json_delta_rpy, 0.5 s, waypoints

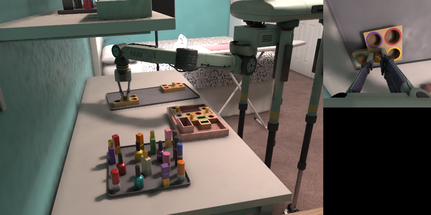R 809 -168 849, 0 0 -100, -98 18 0, 16. Base. Camera 966 1161 1344, -24 -89 -39, -96 27 -4

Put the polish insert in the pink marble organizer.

{"arm": {"position": {"x": -1.9, "y": 1.7, "z": 19.0}, "grip": 0.07}, "base": {"forward": 0.0, "left": -0.1, "turn_left": 0.0}}
